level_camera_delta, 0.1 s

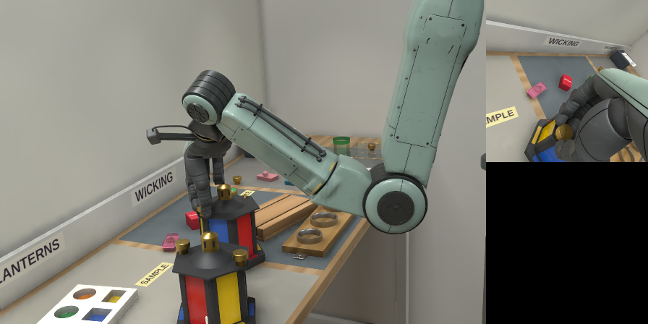R -110 423 1112, 0 100 0, -16 0 99, 19, tips 16 36 148, 32 72 150, 8 75 150, -13 51 68. Base. Camera 562, -2 29 96, 100 8 0

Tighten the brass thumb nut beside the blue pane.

R500499500500481500512t502495500i500509499m500506500r500498505 B500500500
